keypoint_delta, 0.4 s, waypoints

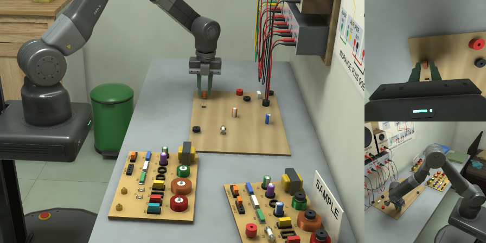R 86 699 1597, 0 100 0, 100 0 -6, 24. Base. Camera 735, 0 46 89, 100 -1 0

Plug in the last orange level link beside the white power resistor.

R500504500500501500500501499 B500500500
